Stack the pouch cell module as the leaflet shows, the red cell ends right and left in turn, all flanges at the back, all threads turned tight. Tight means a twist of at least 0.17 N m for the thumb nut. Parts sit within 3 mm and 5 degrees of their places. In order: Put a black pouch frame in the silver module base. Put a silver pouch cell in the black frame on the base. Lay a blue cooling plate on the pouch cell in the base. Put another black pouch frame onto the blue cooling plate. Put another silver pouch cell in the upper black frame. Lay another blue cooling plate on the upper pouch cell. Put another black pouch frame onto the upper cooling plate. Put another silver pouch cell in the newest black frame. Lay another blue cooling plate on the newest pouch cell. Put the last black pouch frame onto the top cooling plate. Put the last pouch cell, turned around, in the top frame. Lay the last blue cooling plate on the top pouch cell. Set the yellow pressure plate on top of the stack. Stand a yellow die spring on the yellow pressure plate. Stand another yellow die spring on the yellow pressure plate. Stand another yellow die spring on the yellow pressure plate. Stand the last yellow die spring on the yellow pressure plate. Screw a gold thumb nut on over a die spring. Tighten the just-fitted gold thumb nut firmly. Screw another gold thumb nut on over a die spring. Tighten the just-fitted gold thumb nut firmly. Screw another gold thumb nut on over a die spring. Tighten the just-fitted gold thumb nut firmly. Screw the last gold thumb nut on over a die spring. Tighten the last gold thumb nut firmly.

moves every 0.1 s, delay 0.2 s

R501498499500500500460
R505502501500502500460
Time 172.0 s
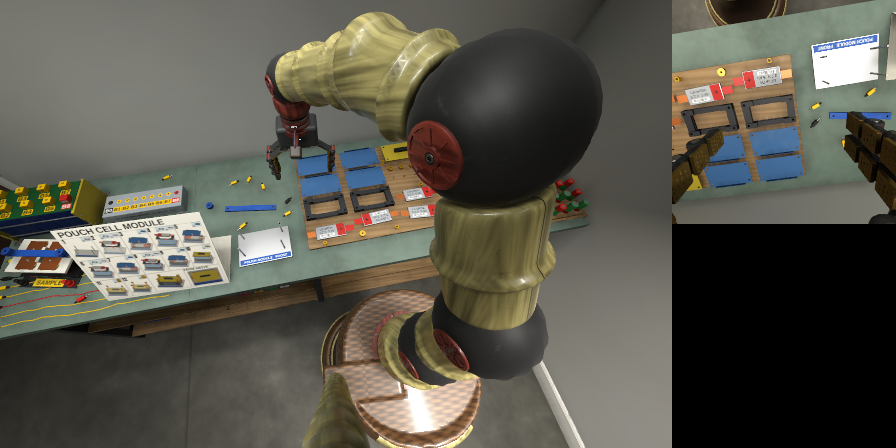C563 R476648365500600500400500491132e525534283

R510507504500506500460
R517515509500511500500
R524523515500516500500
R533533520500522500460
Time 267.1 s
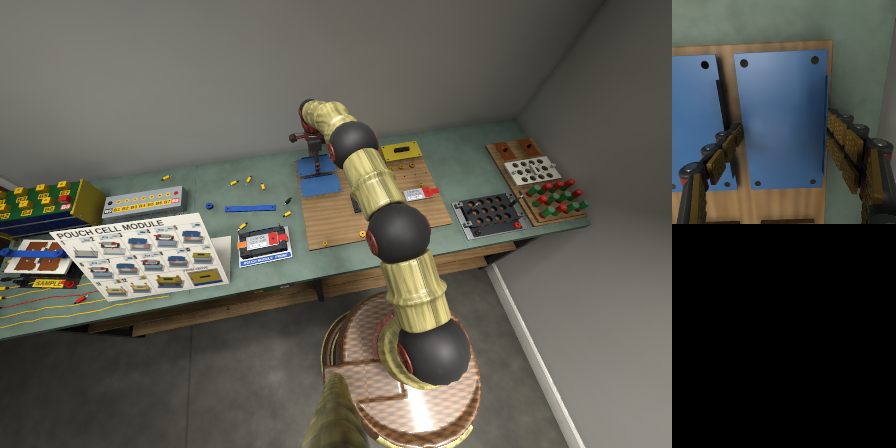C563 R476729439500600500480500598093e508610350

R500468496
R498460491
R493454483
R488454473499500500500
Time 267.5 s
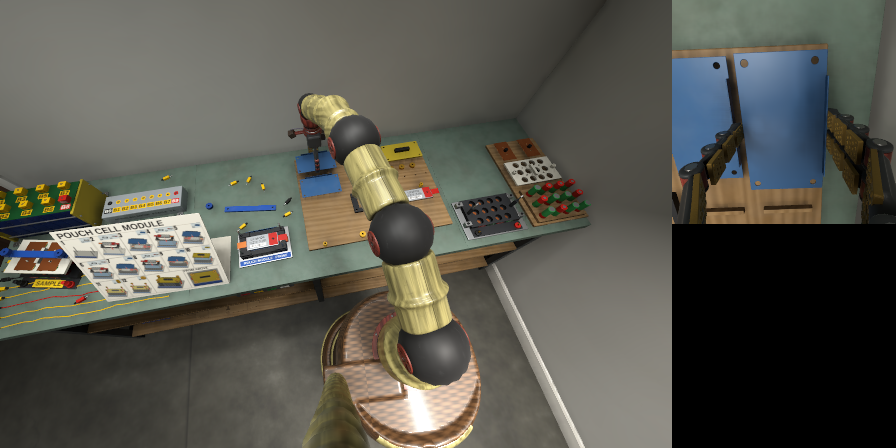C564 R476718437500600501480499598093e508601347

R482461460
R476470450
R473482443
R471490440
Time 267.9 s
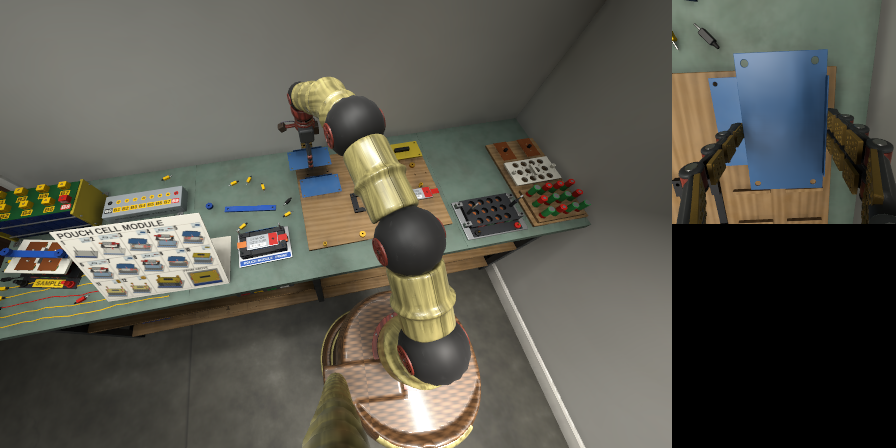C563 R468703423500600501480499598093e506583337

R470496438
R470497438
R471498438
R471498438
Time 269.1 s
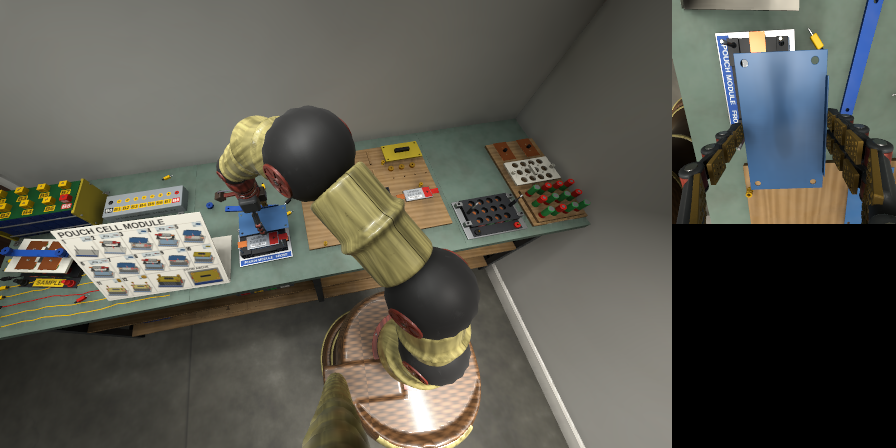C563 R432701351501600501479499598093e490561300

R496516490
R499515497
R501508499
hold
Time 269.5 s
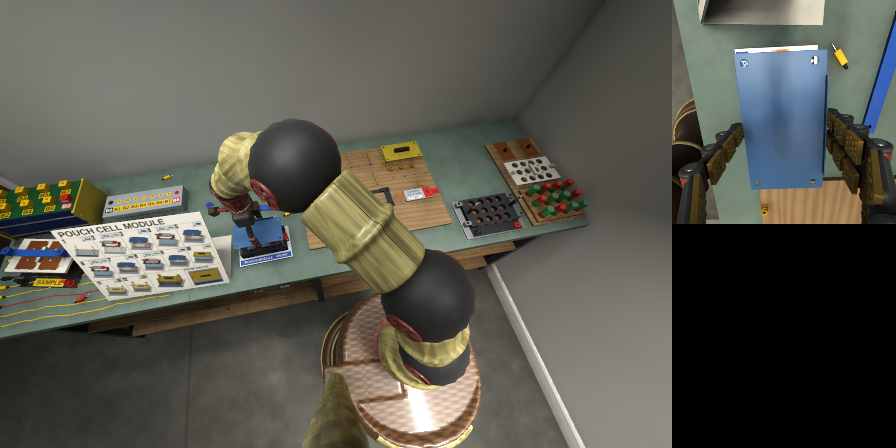C563 R429708346501600500479500598093e486564299

hold
hold
hold
R501499500
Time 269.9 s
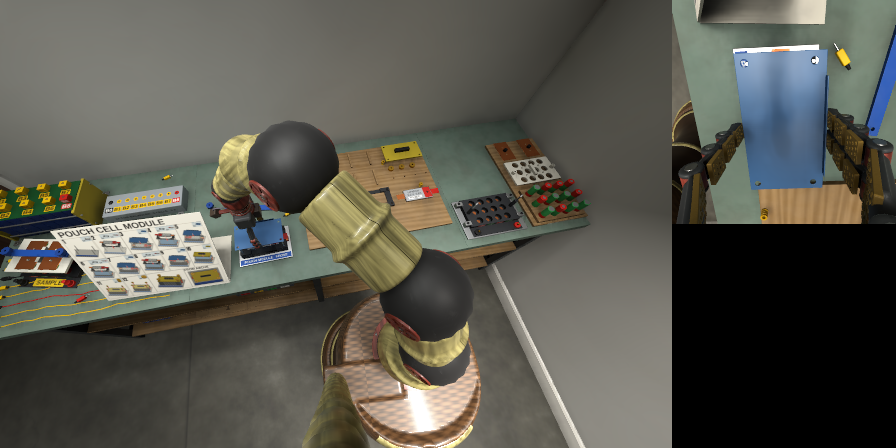C563 R429709346500600500479500598093e486564299

R501501500
R502503499
R502504499
R501503499
R501503499
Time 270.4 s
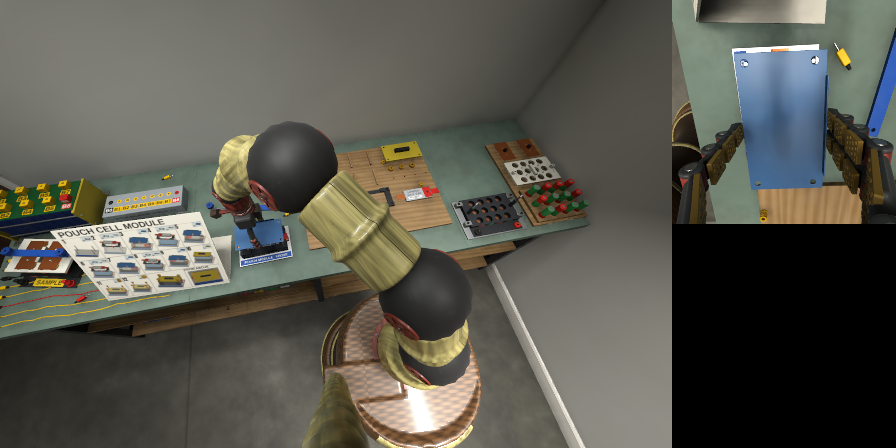C563 R429710346500600500479500598093e486565300

R501502499
hold
hold
hold
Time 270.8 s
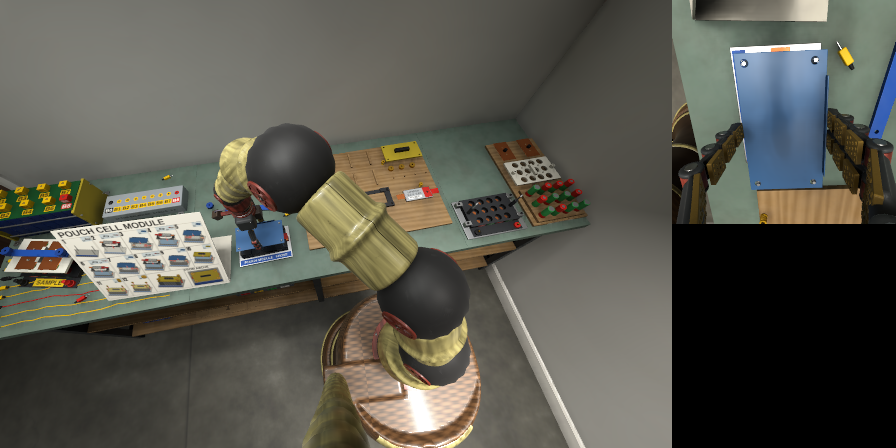C563 R429712346500600500479500598093e485566300

hold
R501506499
R501513500
R501518500
R501517500
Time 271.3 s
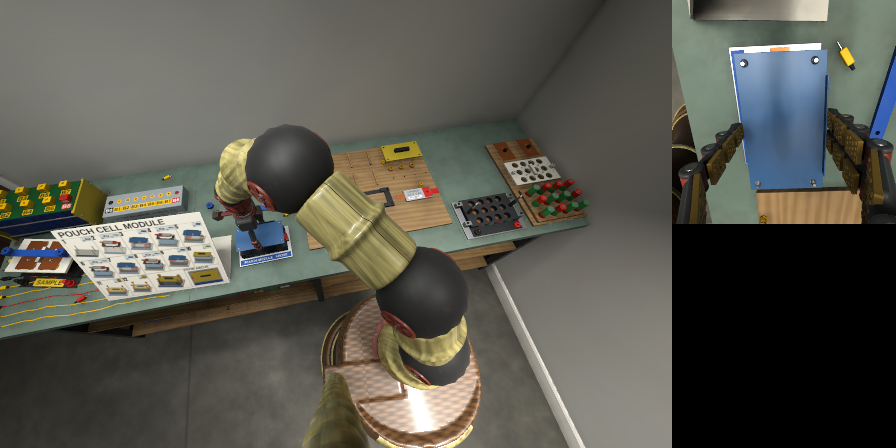C563 R429715346500600500479500598093e484568301

R502514499
R502509499
R501504499
R501501499500499500510
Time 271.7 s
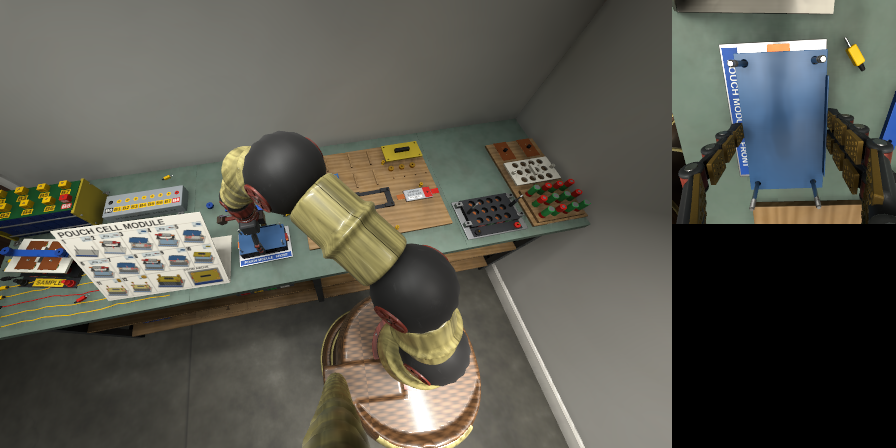C563 R430722346500600500479500598093e482572303

R501499499500499500508
hold
hold
hold
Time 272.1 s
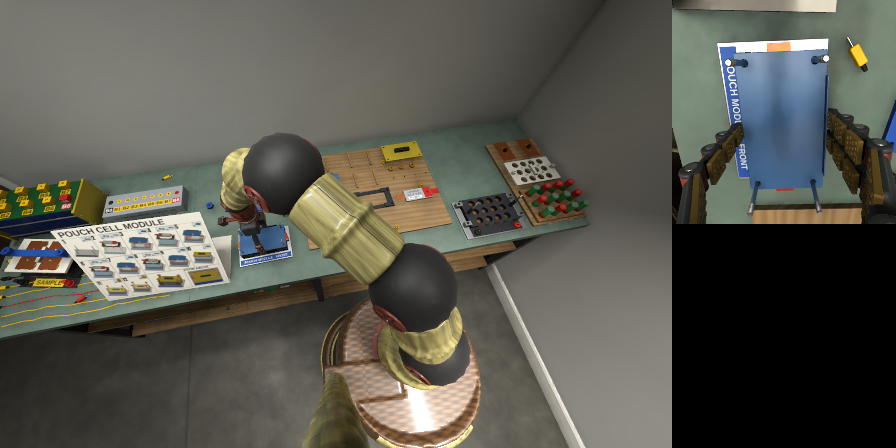C563 R429723346500600500478500598097e481572303

hold
hold
hold
R501490499
R501481499
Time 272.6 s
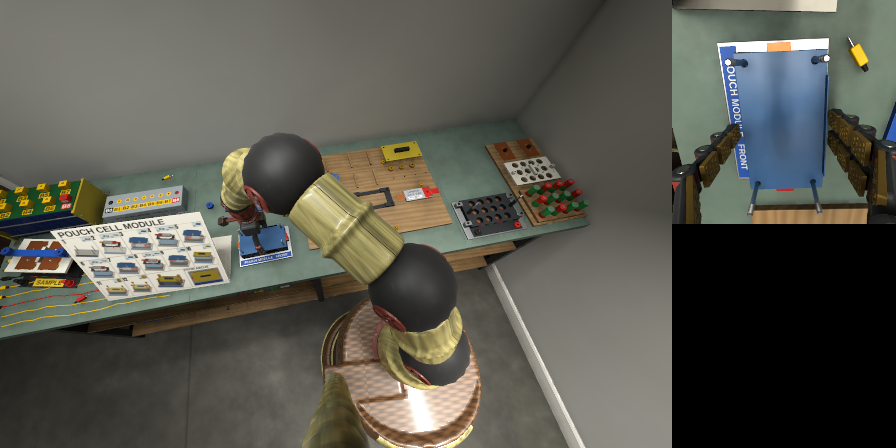C563 R429723346500600500478500598102e481572303

R501468499
R502460499500500500460
R506455501500500500460
R513458504500500500460
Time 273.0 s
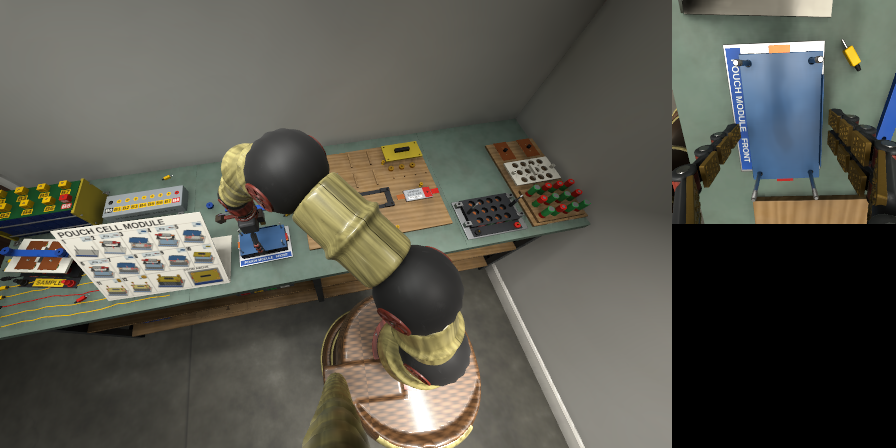C563 R430714346500600500478500598102e486565300

R526470509
R540483513
R553493518499501500460
R560497522500501500460
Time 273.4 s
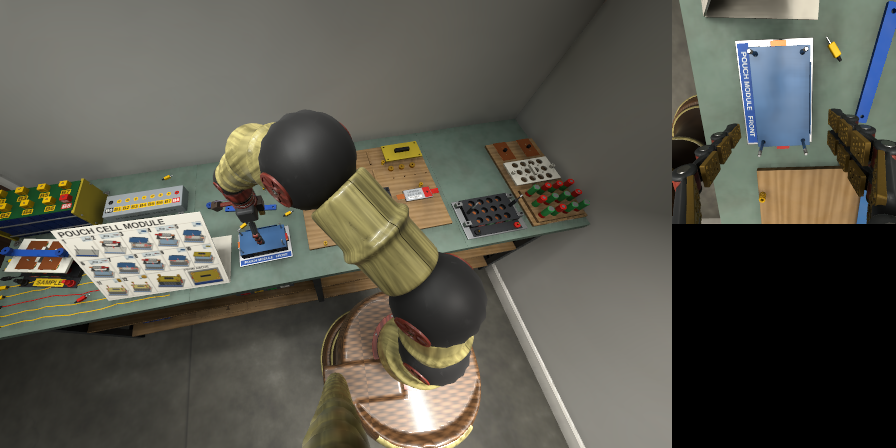C563 R437699349500600500478500598096e495557298

R565498523500500499460
R565499522500500499460
R565500522500500499460
R565503523501500499468
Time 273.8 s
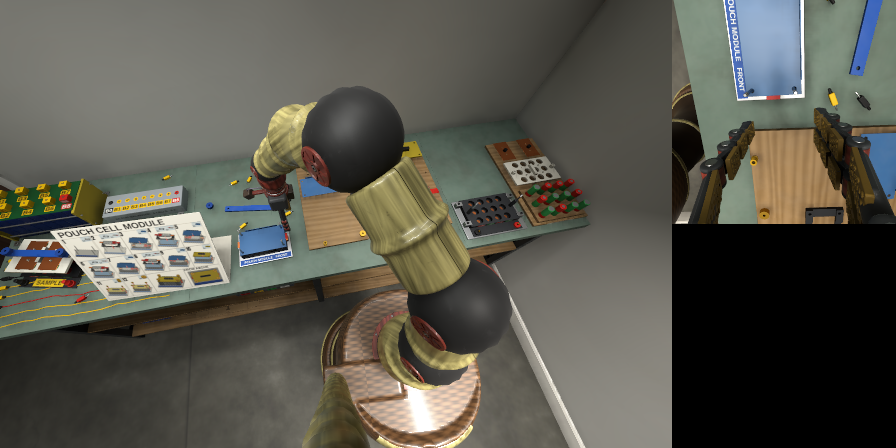C563 R461698358499600500479500598062e508553301

R565506524
R565511522
R564516522
R563520522500501499500
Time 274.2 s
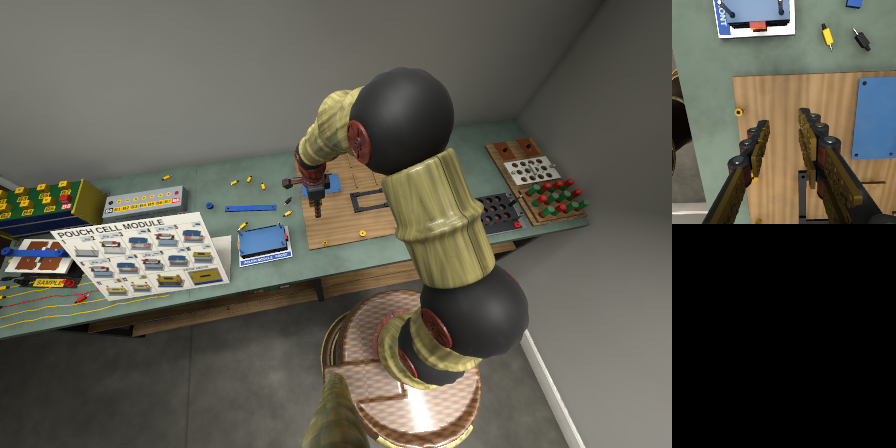C563 R488701367499600500479500598026e520553306

R562523522
R561523522
R558523520
R554521519
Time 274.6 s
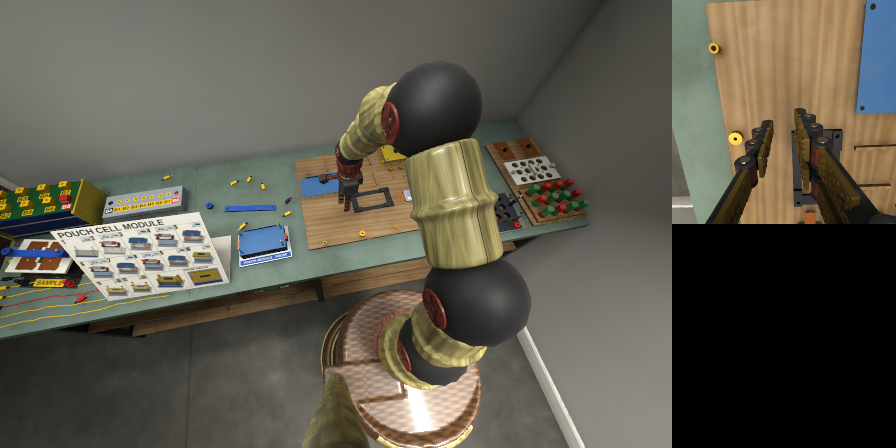C563 R513710376499600499480501598025e530558316

R545518516
R535515512
R521513507
R510512503
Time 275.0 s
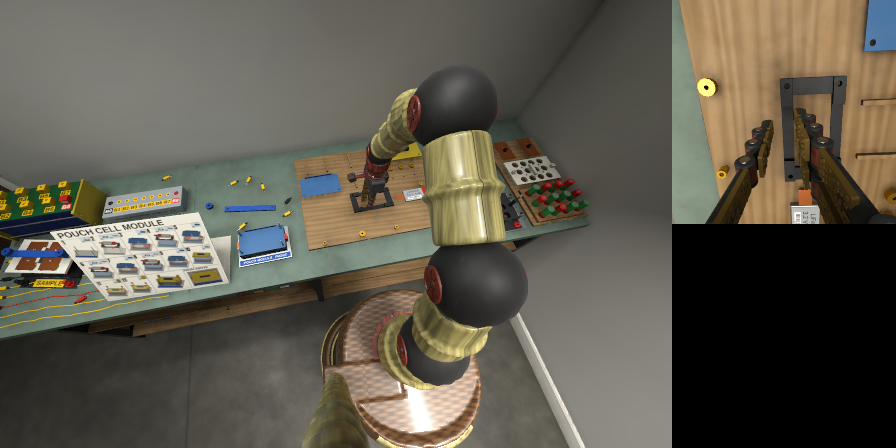C563 R533718384499600499480501598025e539564324

R503508500501500499500
hold
hold
R500498499
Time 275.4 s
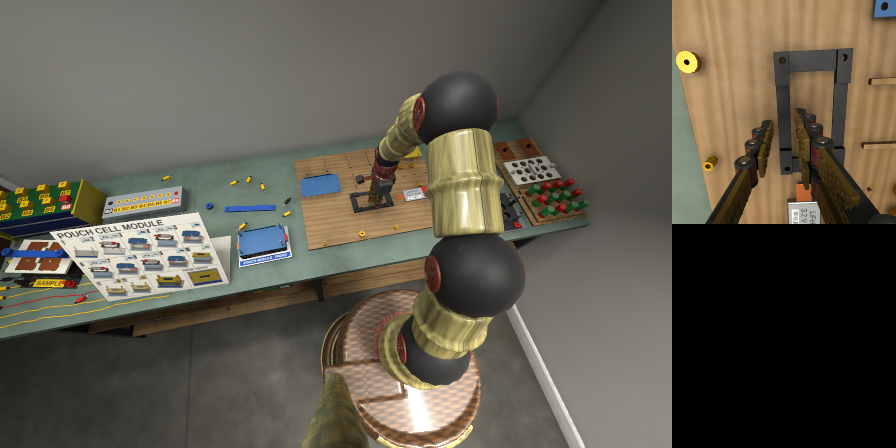C563 R538723385500600500480500598025e540567326

hold
hold
R500505499
R500511499
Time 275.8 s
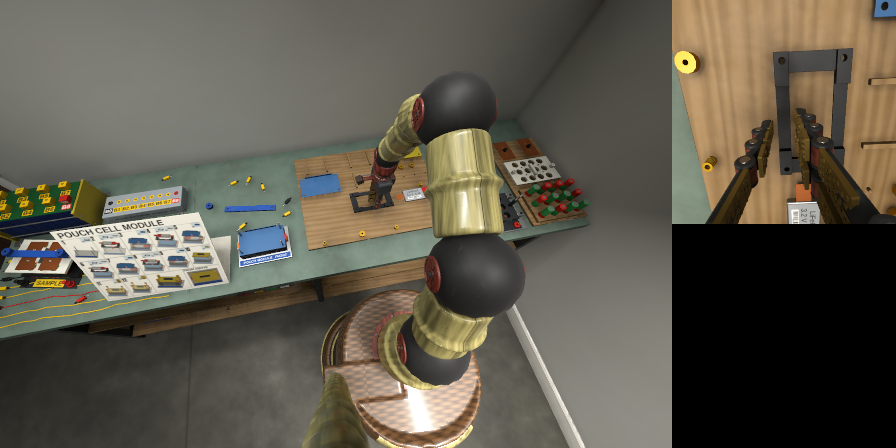C563 R537723385500600500480500598025e540567326

R500514498
R500512499
R501507499
R501502499
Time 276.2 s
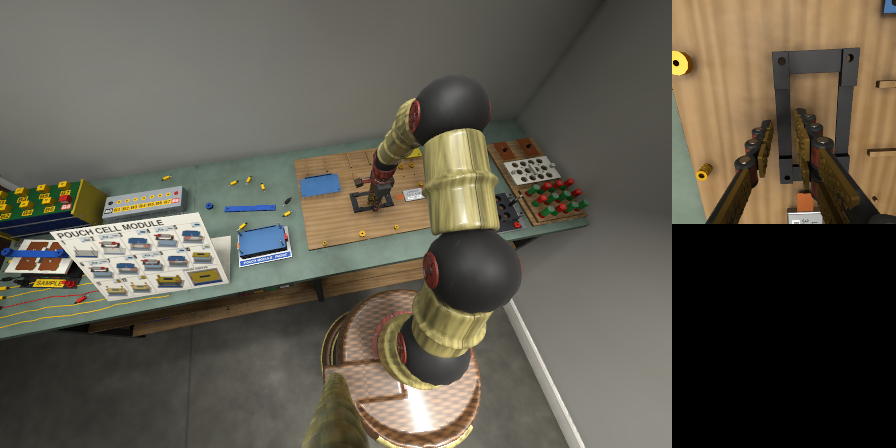C563 R537728385500600500480500598025e540571328

hold
R501499498500500500484
hold
hold
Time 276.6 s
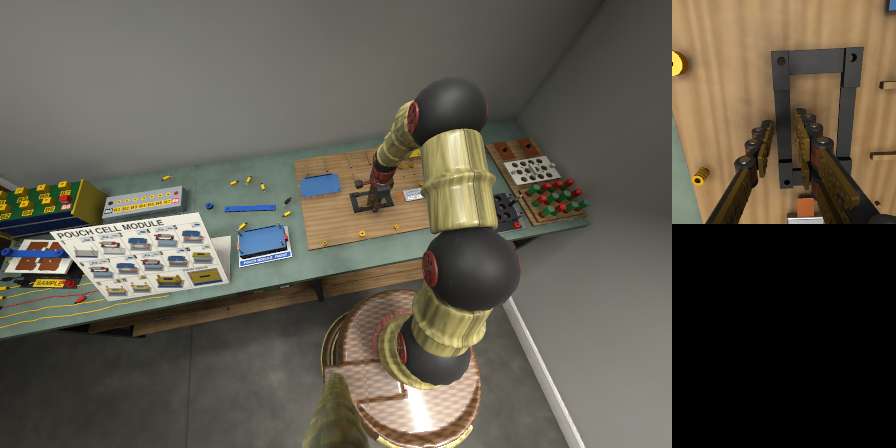C563 R537729385500600500480500598025e540571329

hold
hold
hold
hold
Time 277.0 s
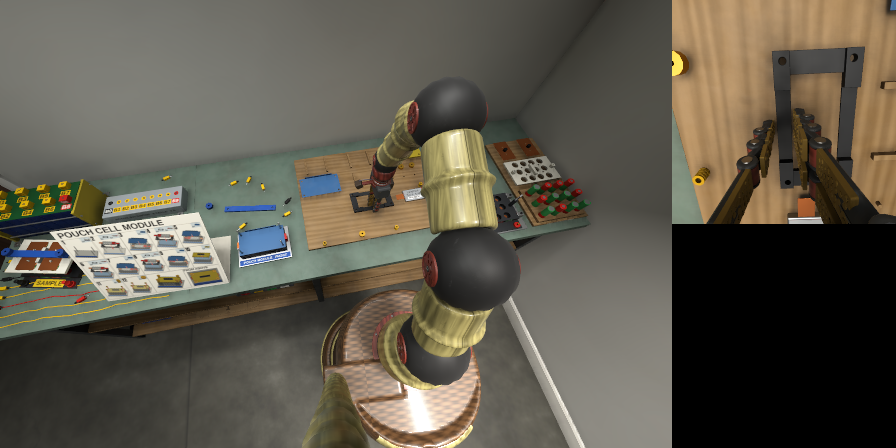C563 R537729385500600500480500598017e540571329

hold
hold
hold
hold
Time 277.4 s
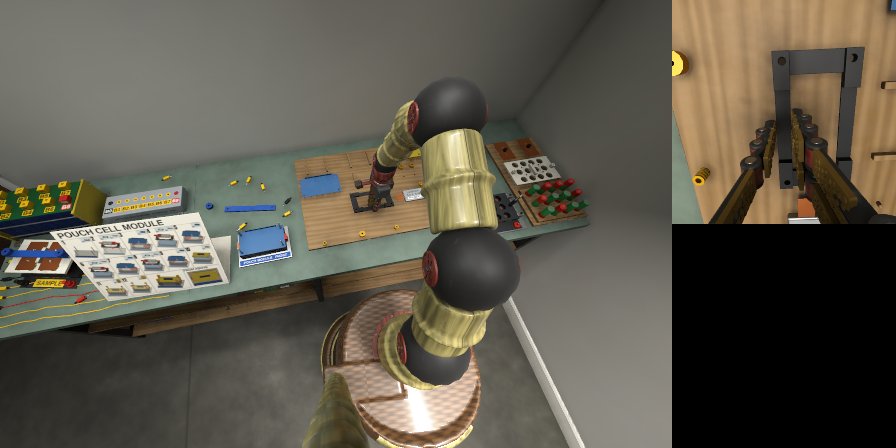C563 R537729385500600500480500598017e540571329

hold
R500492500
R500483499
R497473498
R492467494
R480469489
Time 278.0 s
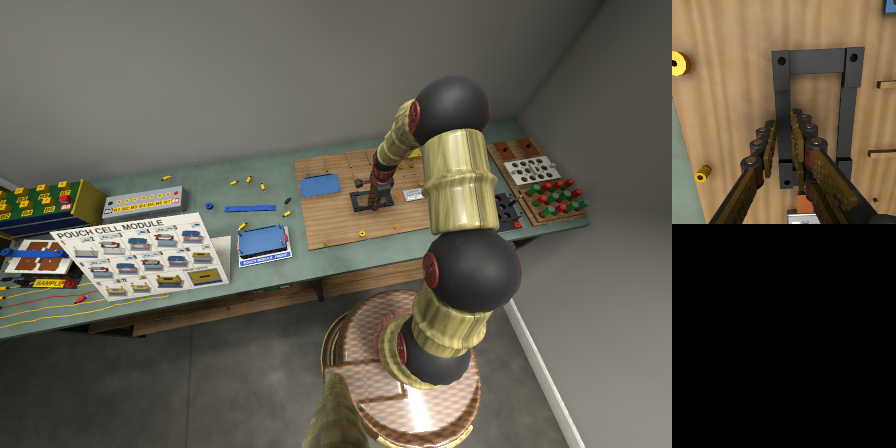C563 R537725384500600500480500598017e540567325

R467473484
R455477479
R448476476
R445475474
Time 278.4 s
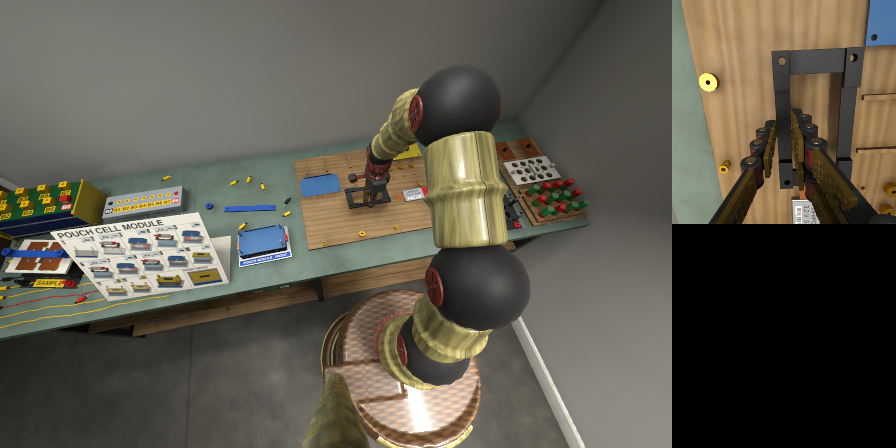C563 R527714380500600500480500598017e533559317

R444475473
R444478473
R444482472
R442486472
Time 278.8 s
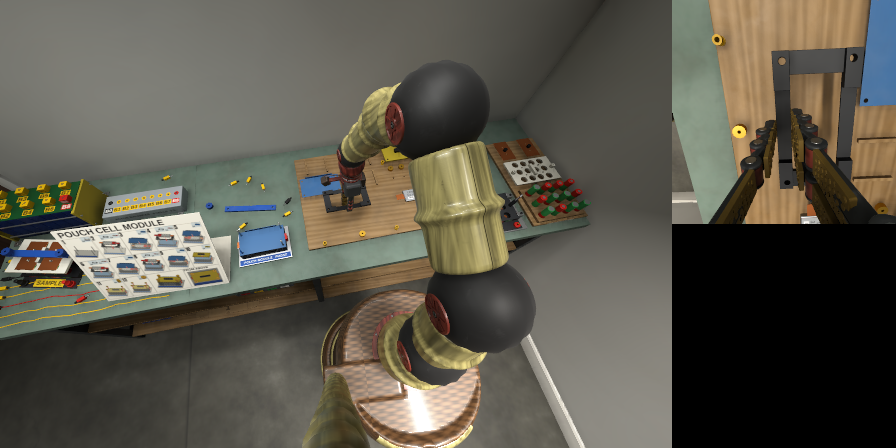C563 R504704370501600501480500598017e523552306

R441490471499499501500
R441494471
R441497472
R441498472
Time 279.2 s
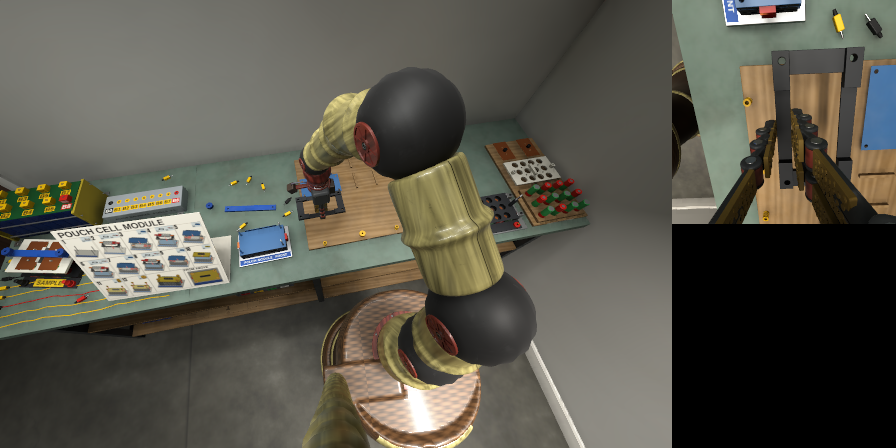C563 R479699358501600500480500598017e513550299

R441498471
R441499471
R443499473
R449500476
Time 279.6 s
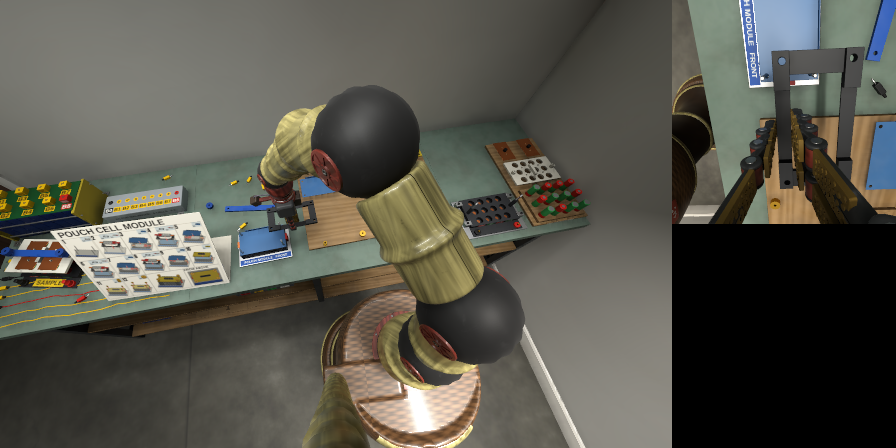C563 R455699347501600500479500598017e501553295

R457501479
R470508485
R482514491
R493517496
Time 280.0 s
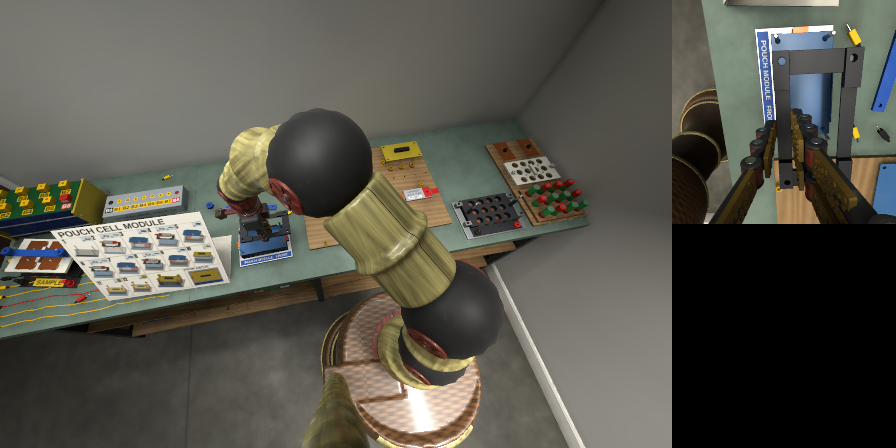C563 R435700338501600500479500598017e492556292

R499514499
R502508499
hold
hold
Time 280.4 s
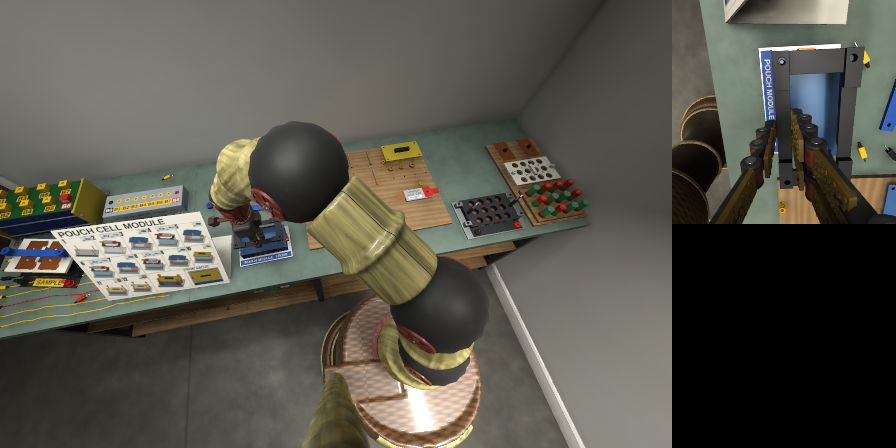C563 R432707336500600499479501598017e489560294

hold
hold
R500499499
R500501499
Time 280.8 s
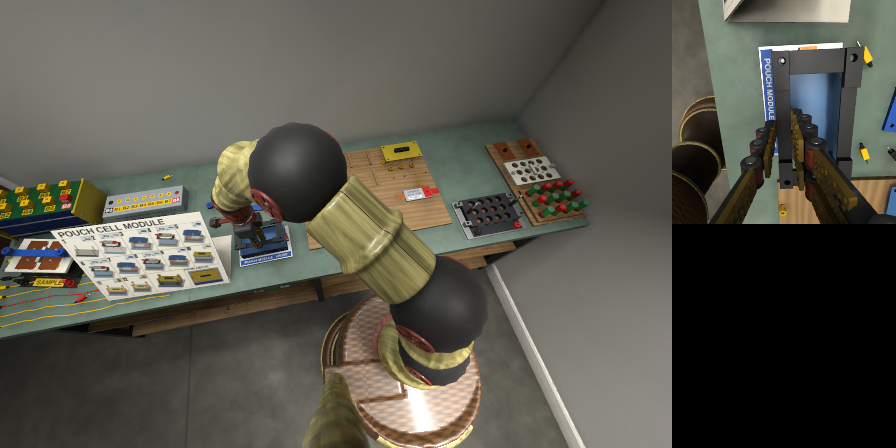C563 R432707336500600500479500598017e488560294

R501503500
R501504500
R501504499
R501503499501499500500
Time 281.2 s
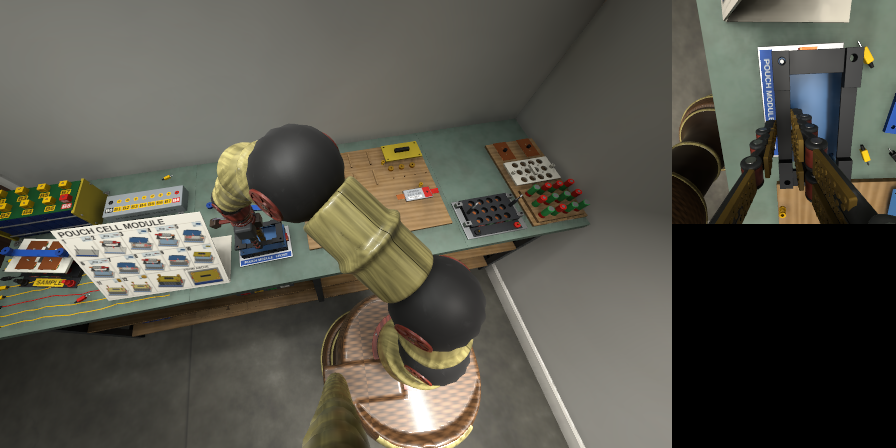C563 R431709337500600500479501598017e488561295

R501502499
hold
hold
hold
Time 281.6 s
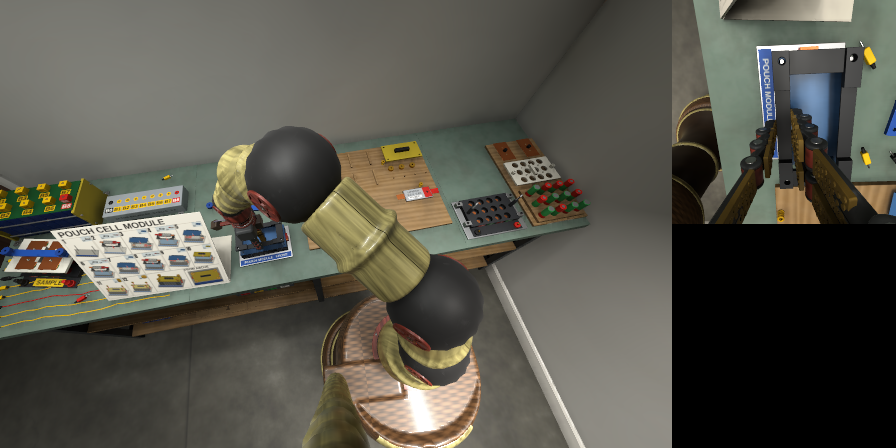C563 R431710337500600500479500598017e487562295

R501505499
R501513499
R502518499
R501516499
R502513499
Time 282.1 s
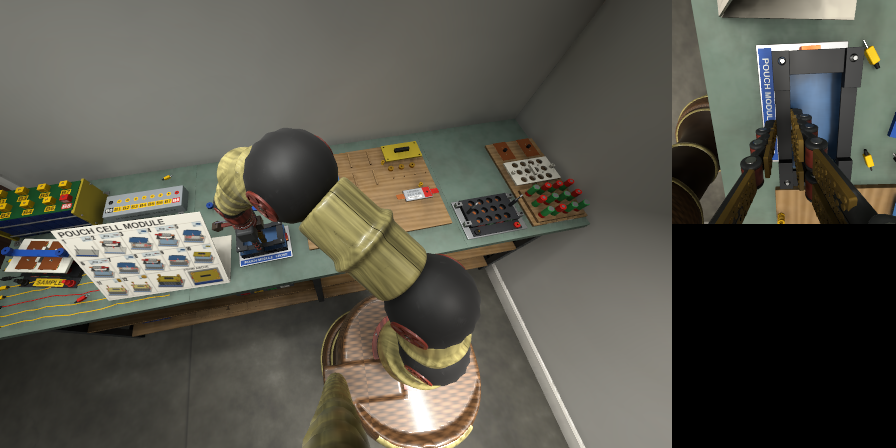C563 R431714337501600500479500598017e485565296

R501509499
R501504499
R501501499500500501510
R502499499500500500507
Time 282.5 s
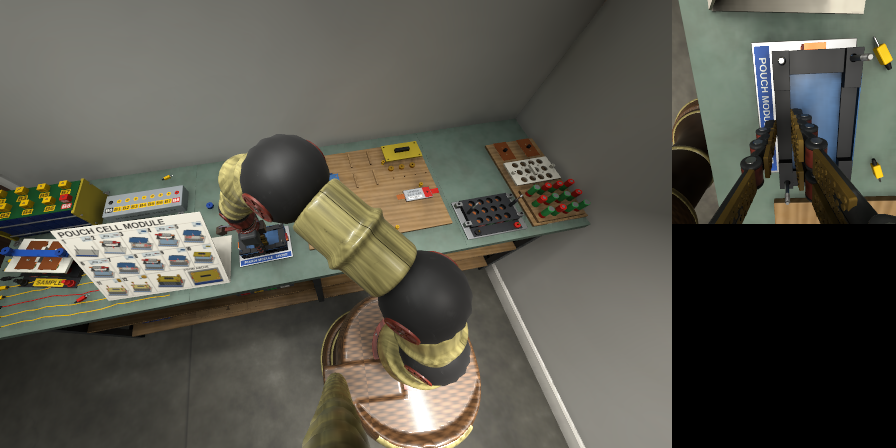C563 R431720336500600500479500598017e483568298

hold
hold
hold
hold
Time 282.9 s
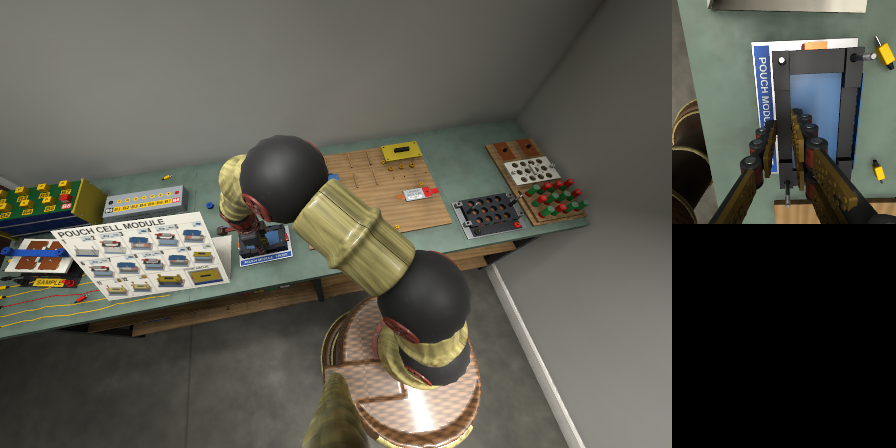C563 R431720337500600500479500598021e483568298

hold
hold
R501491499
R501482499
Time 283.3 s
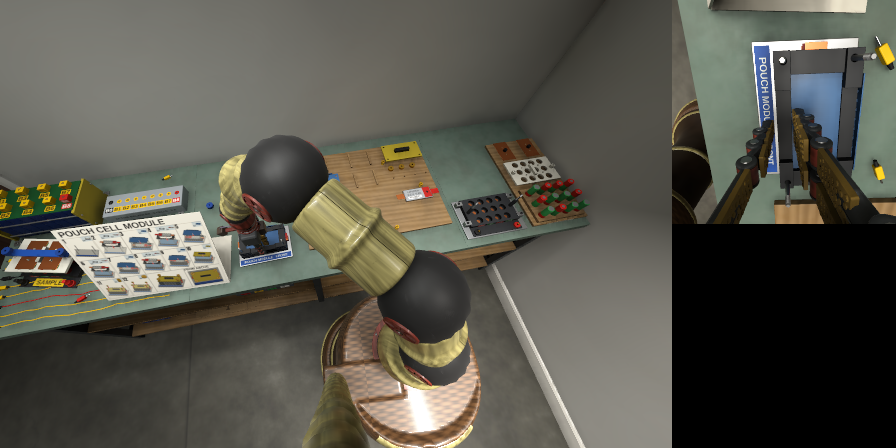C563 R431720337500600500479500598023e483568298

R501468499
R503459499500500500540
R509457503500500500540
R518463507500500500540
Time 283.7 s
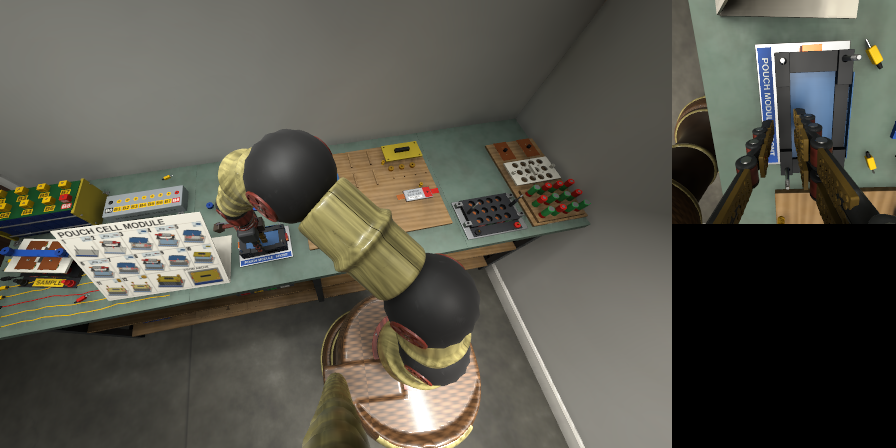C563 R432709336500600500479500598024e488561294

R532475514500501500540
R545487519499501500537
R556496523
R562498525
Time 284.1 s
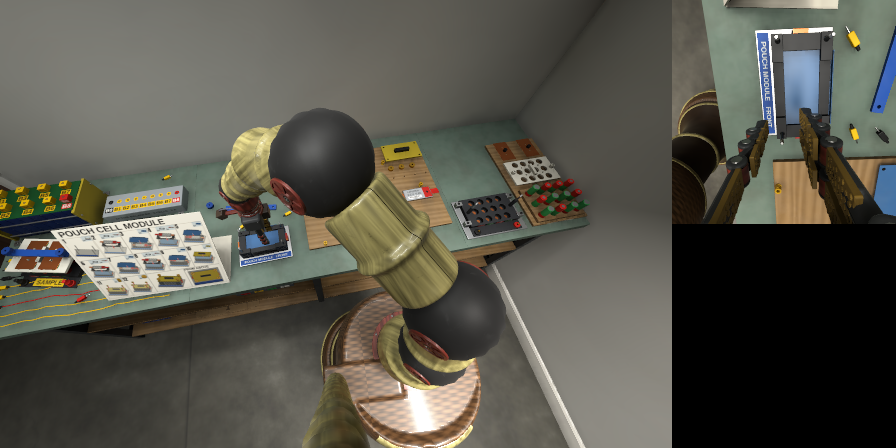C563 R444699342499600500479500598046e498553294

R565498526
R565498526501500499500
R565499526
R565499527
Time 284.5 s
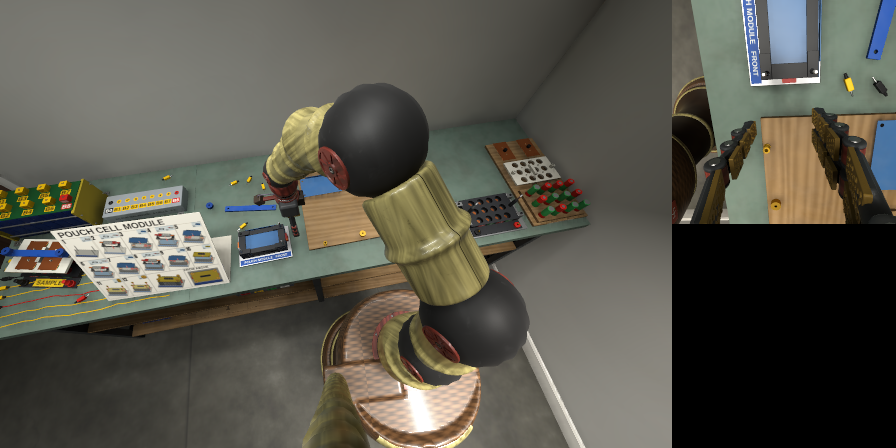C563 R469698353499600499480500598066e511550297

R565498527
R565499527
R565499527
R565499527
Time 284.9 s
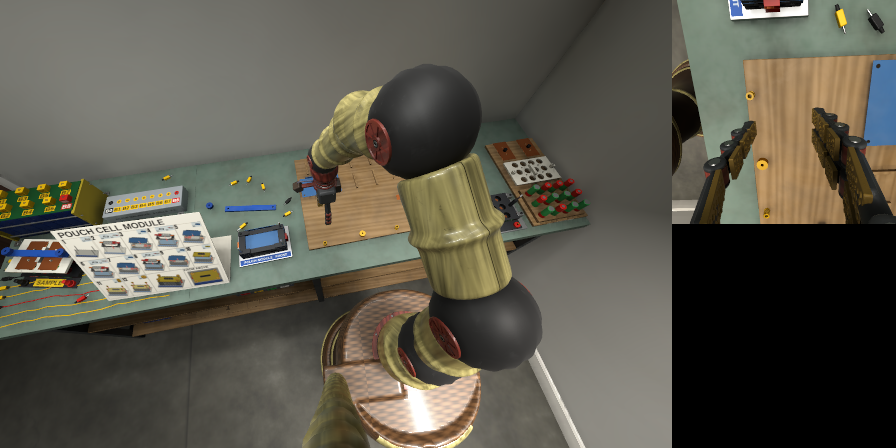C563 R496699364499600499479500598066e523549302

R565500528
R565502528
R565505527
R564509527
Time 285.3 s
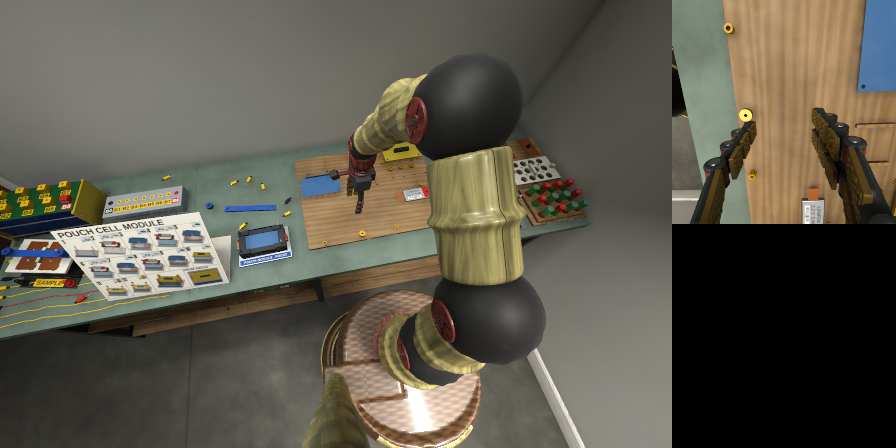C563 R522699375499600499480500598066e534551308

R563514526
R563518526501501499500
R562521526
R561522526
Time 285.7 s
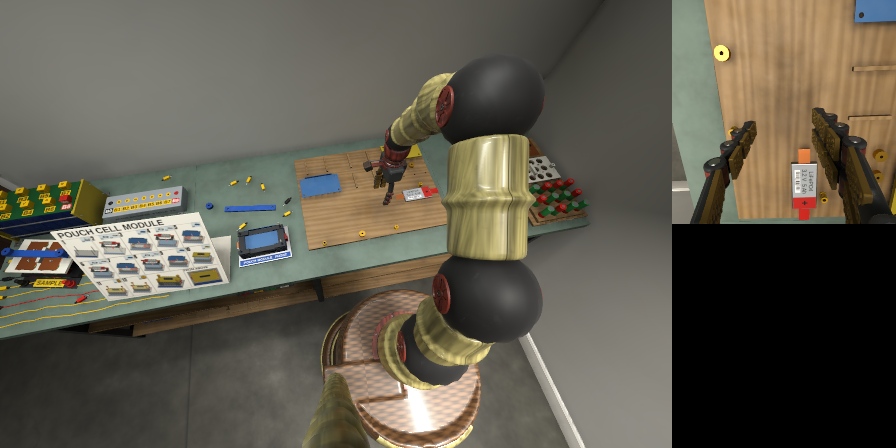C563 R548705386499600499480500598066e546557317

R558522525
R554520523
R545517519
R535514514
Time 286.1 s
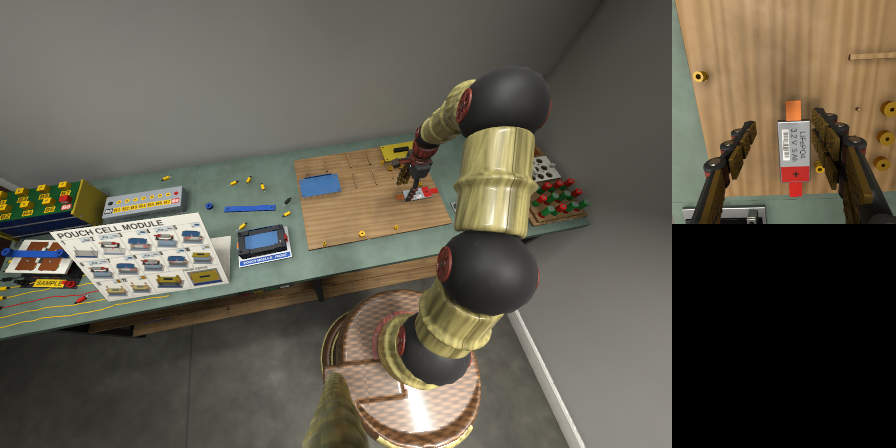C563 R572715396499600499480501598066e558567327

R520513508
R508512504
R501507501
hold
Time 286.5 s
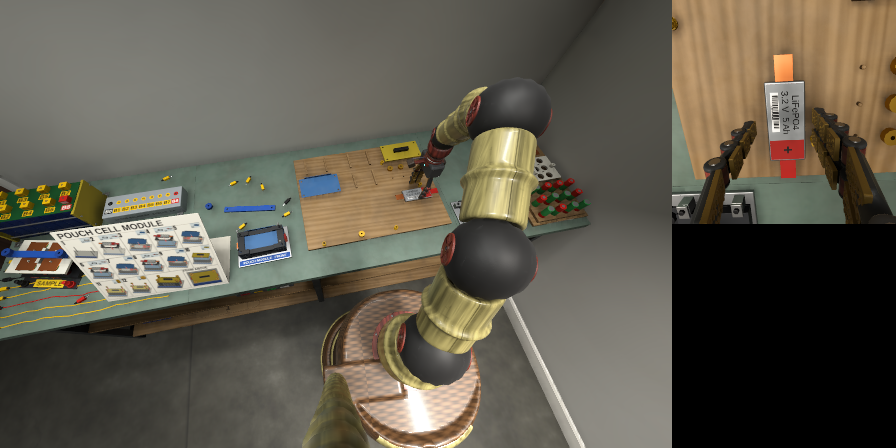C563 R582721400499600499480500598066e564574331

hold
hold
hold
hold
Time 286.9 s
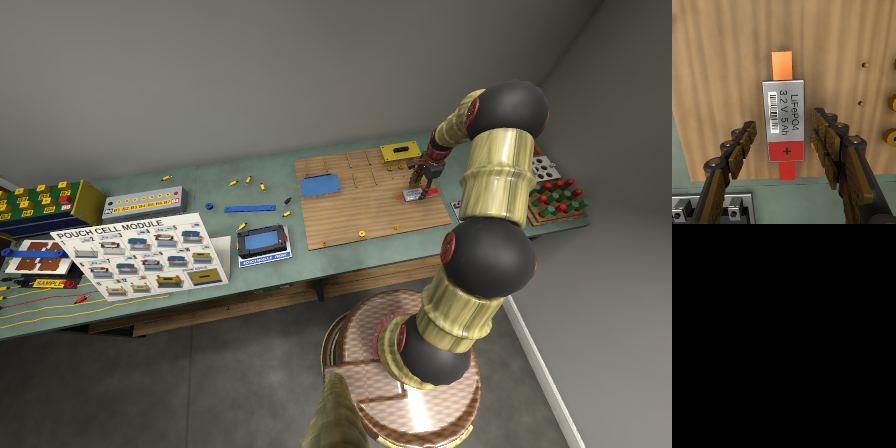C563 R582722400500600500480500598066e564574332

R498499499
R497498499
hold
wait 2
R499506499
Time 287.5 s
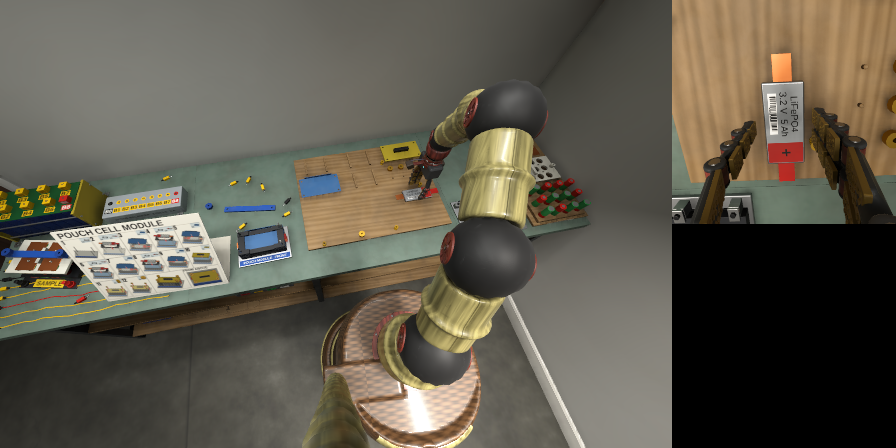C563 R582722400500600500480500598066e564574332

R499512499
R499515499
R499512500
R499507499
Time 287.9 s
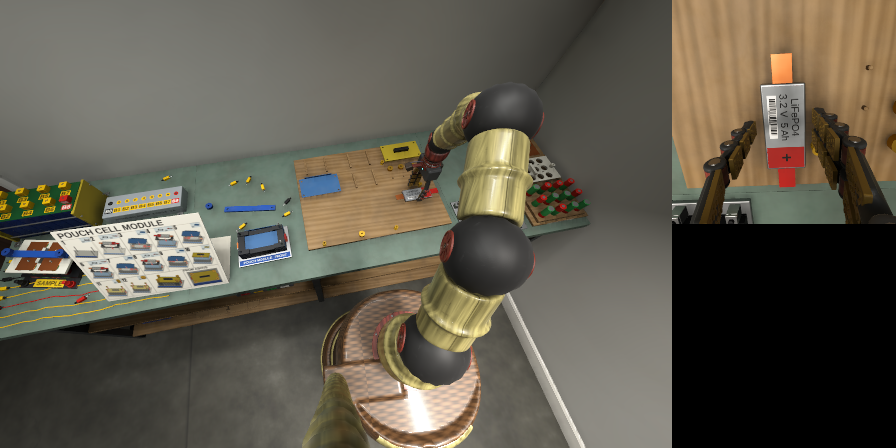C563 R582726400500600500480500598066e564577334

R499502498
hold
hold
hold
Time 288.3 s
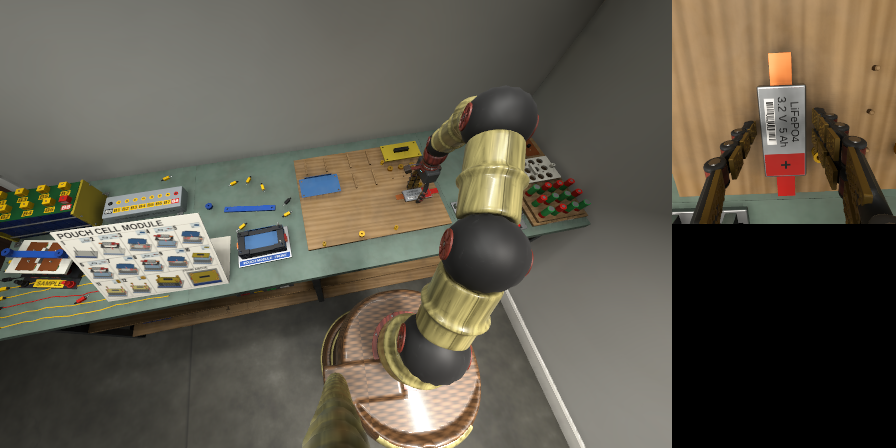C563 R581728400500600500480500598066e564579334

R500498500500500500485
hold
R499498499
hold
hold
